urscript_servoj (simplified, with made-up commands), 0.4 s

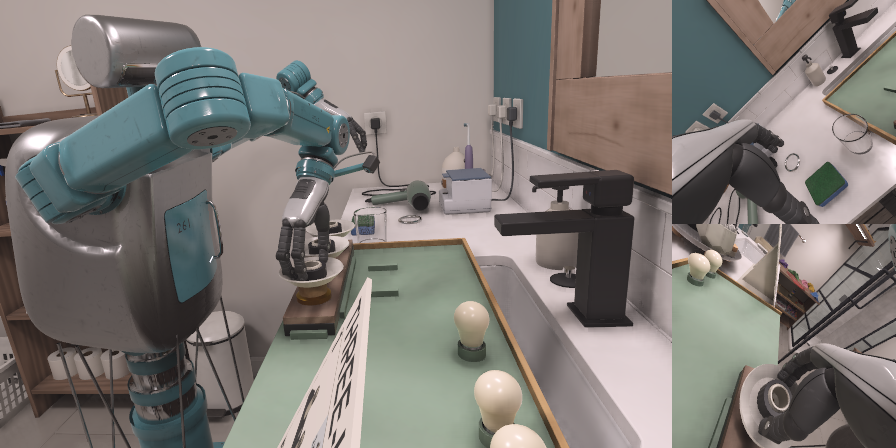R joints 122 22 -112 102 113 -110 -171, 424 -177 110, 0 0 -100, -42 -91 0, 57, tips 15 11 124, 24 82 125, 6 82 126. L joints 124 81 -83 129 -95 87 -132, 428 333 227, 0 0 -100, -100 0 0, 96, tips 15 12 123, 21 -106 124, 4 -106 125. Torso joints 256. Base. Camera 567 -836 368, -14 95 -28, 99 11 -9
right: servoj([2.1220, 0.3814, -1.9491, 1.7870, 1.9770, -1.9202, -2.9866])
right: rq_move(105)
right: set_thumb([0.015, 0.011, 0.124])
right: set_index([0.024, 0.082, 0.125])
right: set_middle([0.006, 0.082, 0.126])
left: servoj([2.1673, 1.4221, -1.4550, 2.2541, -1.6608, 1.5123, -2.3084])
left: rq_move(0)
left: set_thumb([0.015, 0.012, 0.123])
left: set_index([0.021, -0.106, 0.124])
left: set_middle([0.004, -0.106, 0.125])
set_torso([0.256])
set_base([0.000, 0.000, 0.0000])

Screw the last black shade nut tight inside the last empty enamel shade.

right: servoj([2.1168, 0.3822, -1.9489, 1.7657, 2.0019, -1.9210, -2.9470])
right: rq_move(137)
right: set_thumb([0.015, 0.017, 0.124])
right: set_index([0.024, 0.077, 0.125])
right: set_middle([0.006, 0.075, 0.126])
